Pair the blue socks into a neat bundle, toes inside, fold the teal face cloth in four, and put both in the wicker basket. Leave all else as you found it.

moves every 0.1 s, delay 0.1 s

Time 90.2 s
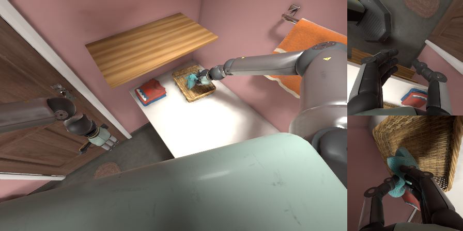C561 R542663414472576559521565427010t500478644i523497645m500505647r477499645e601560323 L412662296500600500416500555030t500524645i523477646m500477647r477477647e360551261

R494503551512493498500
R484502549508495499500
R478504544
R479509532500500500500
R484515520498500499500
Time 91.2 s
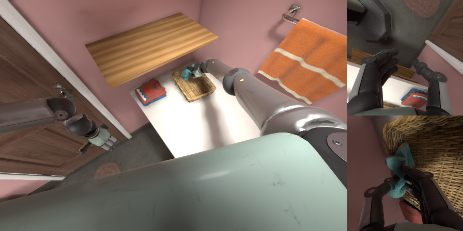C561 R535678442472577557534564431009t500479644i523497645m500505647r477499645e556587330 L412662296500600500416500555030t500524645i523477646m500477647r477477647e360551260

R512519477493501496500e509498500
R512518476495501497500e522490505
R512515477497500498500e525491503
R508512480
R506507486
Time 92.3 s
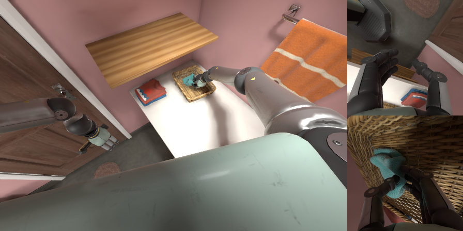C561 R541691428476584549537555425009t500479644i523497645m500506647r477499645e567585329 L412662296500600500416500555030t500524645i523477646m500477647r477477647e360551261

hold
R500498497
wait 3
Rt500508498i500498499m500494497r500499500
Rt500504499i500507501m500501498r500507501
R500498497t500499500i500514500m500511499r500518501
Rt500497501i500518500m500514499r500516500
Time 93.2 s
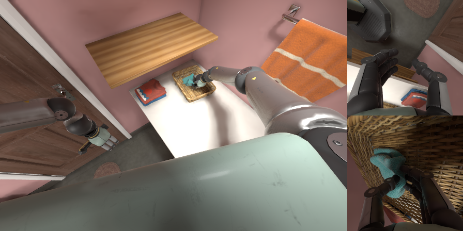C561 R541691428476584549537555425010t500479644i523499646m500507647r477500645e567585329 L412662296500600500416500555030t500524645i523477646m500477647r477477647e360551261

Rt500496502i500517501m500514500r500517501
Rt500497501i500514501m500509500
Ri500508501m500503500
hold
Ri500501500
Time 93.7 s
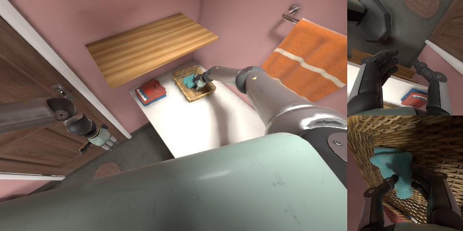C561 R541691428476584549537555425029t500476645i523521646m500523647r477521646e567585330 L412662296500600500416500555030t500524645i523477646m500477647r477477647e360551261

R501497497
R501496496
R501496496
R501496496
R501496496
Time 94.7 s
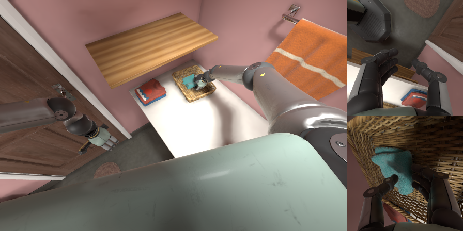C561 R542689426476584549537555425029t500476645i523522647m500523647r477522647e573581330 L412662296500600500416500555030t500524645i523477646m500477647r477477647e360551261

R502477495502500502500
R502470496506500503500
R501466500511500506500
R502465499513500507500
R508468490510500505500
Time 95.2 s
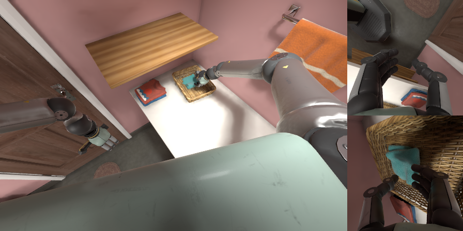C561 R543675425472578557534563430029t500476645i523522647m500522647r477522647e587571328 L412662296500600500416500555030t500524645i523477646m500477647r477477647e360551260

R514475482502499501500
R518484475489499495500
R519491473479500490500
R518495475474500487500
R514498479474500488500
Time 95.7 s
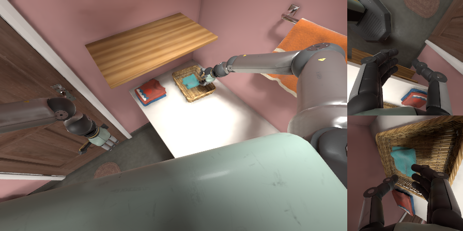C561 R549664417473579555535561429029t500476645i523522647m500522647r477522647e599560324 L412662296500600500416500555030t500524645i523477646m500477647r477477647e360551261

R509498485480500491500
R506498490487500494500
R504498495494500497500
hold
hold
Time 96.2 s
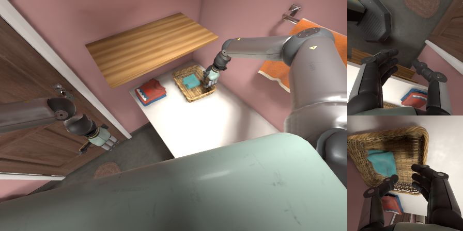C561 R555664408487596524542527414029t500476645i523522647m500522647r477522647e590555330 L412662296500600500416500555030t500524645i523477646m500477647r477477647e361551260

hold
hold
hold
R499500499
hold
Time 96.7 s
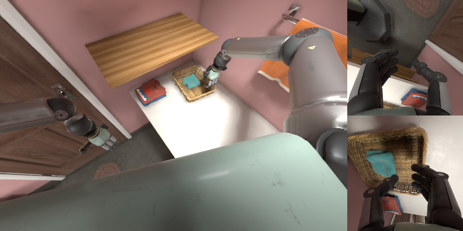C561 R556664408488597523542526413029t500476645i523522647m500522647r477522647e589555330 L412662296500600500416500555030t500524645i523477646m500477647r477477647e360551261

hold
hold
B500502499
B502512493
B505526485
R496498498500500499500 B507540476
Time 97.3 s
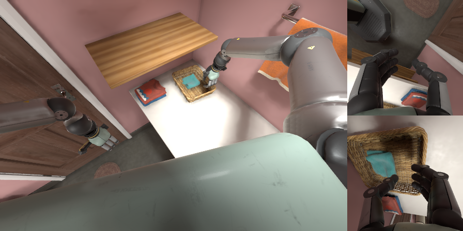C561 R555665408487596523542526413029t500476645i523522647m500522647r477522647e587555330 L412661296500600500416500555030t500524645i523477646m500477647r477477647e359551261

B509550471
B510556468
R499498499 B510556468
B509551470
B508542475
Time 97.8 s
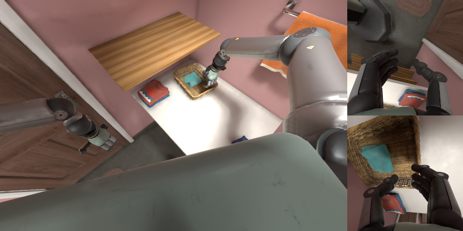C561 R555664408488597523543526413029t500476645i523522647m500522647r477522647e587555329 L412662296500600500416500555030t500524645i523477646m500477647r477477647e358551262

B506528483
B503513492
hold
hold
hold
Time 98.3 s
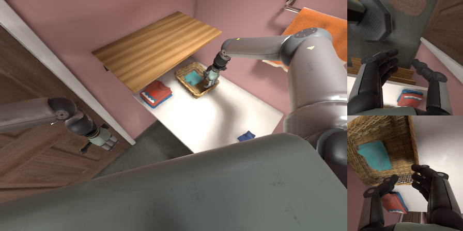C561 R556664408488597523543526413029t500476645i523522647m500522647r477522647e590555330 L413662296500600500416500555030t500524645i523477646m500477647r477477647e362551261

hold
hold
hold
hold
hold
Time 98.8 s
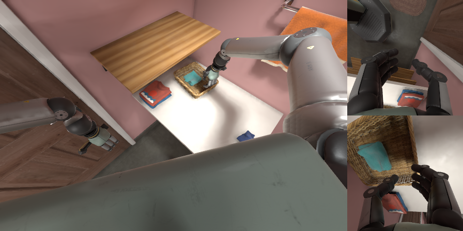C561 R555664408488597523543526413029t500476645i523522647m500522647r477522647e588555330 L412662296500600500416500555030t500524645i523477646m500477647r477477647e360551261

hold
R504500491500503500500t500498500i500503500m500502500r500503500
R508501481499507500500t500494500i500506500m500506500r500506500
R515502468497511501500
R521503456496516501500t500496500
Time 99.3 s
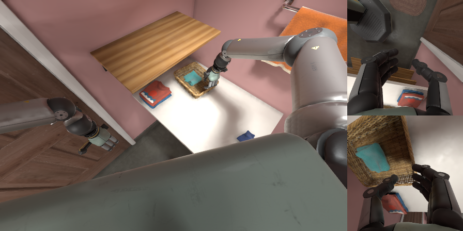C561 R557665404489597523538525411033t500474645i523525647m500524647r477525647e592555329 L412662296500600500416500555030t500524645i523477646m500477647r477477647e360551260

R524504450497519501500
R525505447497520501500
R525505446496520501500e531500476
R525505447496520500500e528499475
R524505448497520500500e526503473
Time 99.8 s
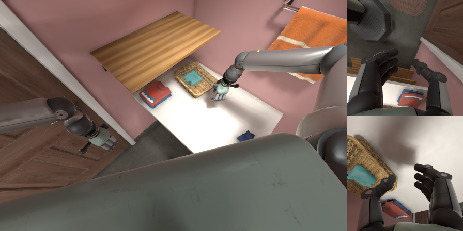C561 R569667378495598519504520402040t500470645i523528647m500528647r477528647e612554315 L412661296500600500416500555030t500524645i523477646m500477647r477477647e360551261

R525506446497520500500e527501470
R525506447497520500500
R525505447497520500500
R525505446498520500500
R525505446498520499500
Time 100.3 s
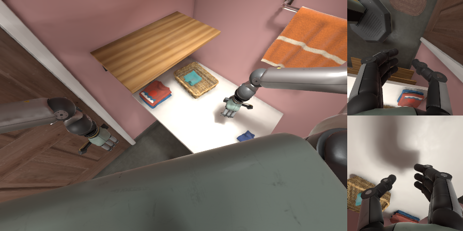C561 R583671349501599515467515407040t500470645i523528647m500528647r477528647e627555297 L412662296500600500416500555030t500524645i523477646m500477647r477477647e360551261

R525505447498520499500
R524505448499520499500
R524505448499520498500
R522504453499518498500
R516503465500513499500
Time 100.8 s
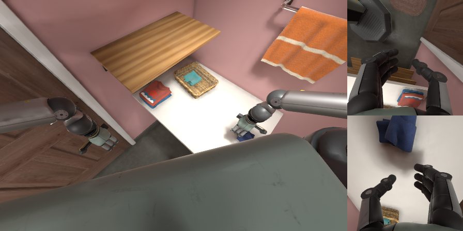C561 R597674320508599511434514426040t500470645i523528647m500528647r477528647e637556275 L412662296500600500416500555030t500524645i523477646m500477647r477477647e360551261

R510502478500508500500
R505501489500504500500
hold
hold
R499499499
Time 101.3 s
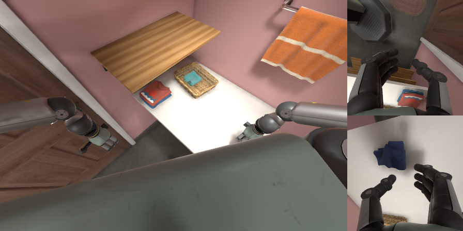C561 R602676310510599510424514436040t500470645i523528647m500528647r477528647e639555266 L412662296500600500416500555030t500524645i523477646m500477647r477477647e360552262

R500500499e500506498 Le499504499
R504504498
R508510497
R515519498500501500500
R521528497
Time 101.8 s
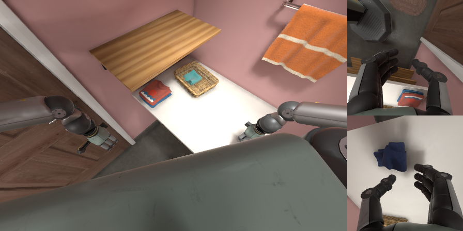C561 R604676310510599510425514436040t500470645i523528647m500528647r477528647e639554265 L412660296500600500416500555030t500524645i523477646m500477647r477477647e360550261

R519530497
R515528497
R509524498
R503519498500500499500
R500513498
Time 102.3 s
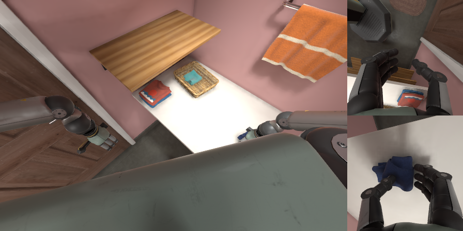C561 R613692309510599509424514436040t500470645i523528647m500528647r477528647e637557273 L412660296500600500416500555030t500524645i523477646m500477647r477477647e360550261

R500507498500500500500
R500503499
hold
hold
hold
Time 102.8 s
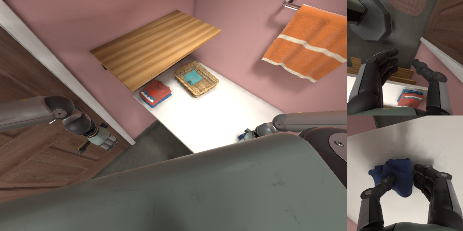C561 R613695309512599509424515436040t500470645i523528647m500528647r477528647e636558277 L412660296500600500416500555030t500524645i523477646m500477647r477477647e360550261

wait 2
R501502499t500501500i500498500m500498500r500498500
R502502500t500504500i500495500m500495500r500495500
R502502501m500495500r500495500
R502502501t500504501i500495500m500495500r500495500
R502502501t500503501i500495500m500495500r500495500
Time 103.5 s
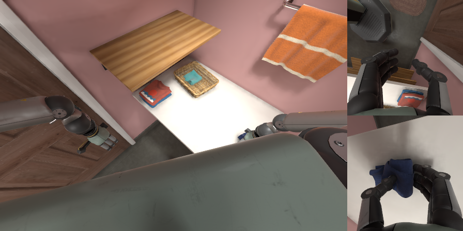C561 R614695309512599509424515436035t500472644i523525647m500526647r477525647e636559277 L412660296500600500416500555030t500524645i523477646m500477647r477477647e360551261

R503502501t500503501i500495500m500495500r500495500
R503502501t500504501i500495500m500495500r500495500
R503502501i500495500m500495500r500495500
R503502501t500503501i500495500m500495500r500495500
R503503501t500504501i500495500m500494500r500495500
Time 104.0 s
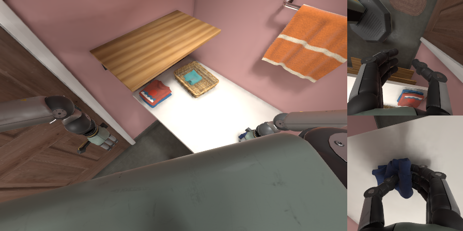C561 R615695310512599509424515436023t500478644i523518647m500519647r477518647e637558277 L412660296500600500416500555030t500524645i523477646m500477647r477477647e360551261

R503503501i500495500m500494500r500495500
R503503501t500499501i500495500m500493500r500494500
R503503501i500494500m500492499r500494500
R504503502t500498500i500494499m500492498r500494499
R504504502i500494499m500491498r500493499
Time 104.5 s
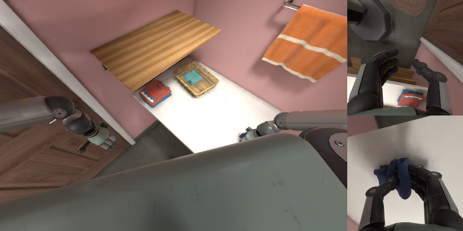C561 R616695311511599509424515436016t500480645i523511647m500515648r477511647e637558277 L412660297500600500416500555030t500524645i523477646m500477647r477477647e360551261

R504503502i500494499m500497499r500494499
R505496502i500495500r500494500
R506489503t500499501i500495500r500494500
R505483503i500495499r500494499
R504479502t500504499i500498499m500496499r500498499
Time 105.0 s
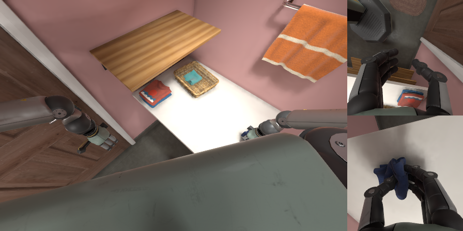C561 R617693312511599509424514436017t500477645i523505647m500512647r477505647e637557274 L412660296500600500416500555030t500524645i523477646m500477647r477477647e360550261

R502485500t500510497i500496498m500494498r500496498
R500494500t500515495i500495497m500492497r500494497
Rt500514495i500494497m500492497r500494497
Rr500494497
R500499499
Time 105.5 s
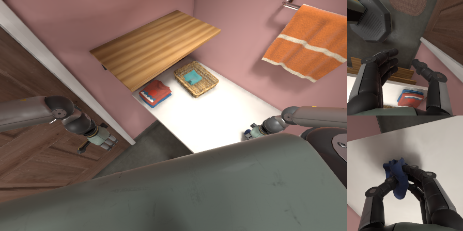C561 R619687313511599509424514436012t500480645i523501645m500510647r477501646e638555270 L412660296500600500416500555030t500524645i523477646m500477647r477477647e360550261

hold
hold
R499498499
R500493500499500501500
R502486501499500502500
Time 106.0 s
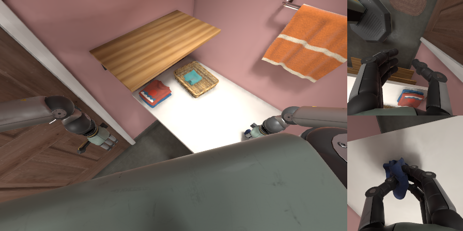C561 R619687313511599509424514436012t500480645i523501645m500510647r477501646e638555269 L412660296500600500416500555030t500524645i523477646m500477647r477477647e360550261

R504474502498500503500
R505464504496500504500
R506460504496500505500
R506462504496500505500
R504471503497500504500
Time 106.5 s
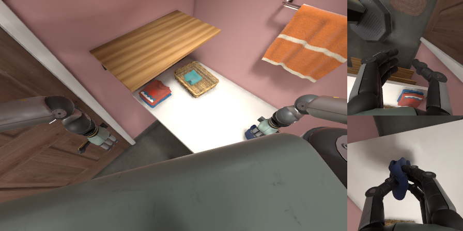C561 R621672315504600504424505436012t500480644i523501645m500510647r477501646e640551260 L412660296500600500416500555030t500524645i523477646m500477647r477477647e360550261

R502482503498500502500t500512496
R501491501
hold
hold
hold
